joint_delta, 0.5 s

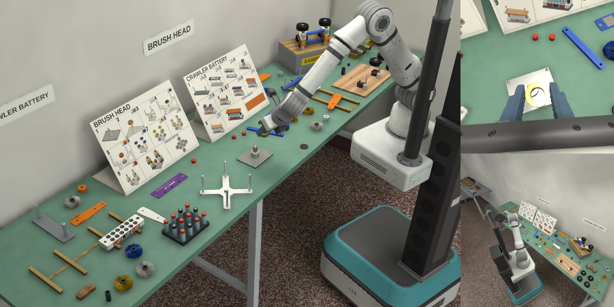R joints -78 31 107 -56 47 118, 304 506 126, 62 2 -78, 3 -100 0, 34. Torso joints 416. Base. Camera -1015 1604 1239, 66 -48 -58, -58 -81 0

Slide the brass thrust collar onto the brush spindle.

R521567455477486530494
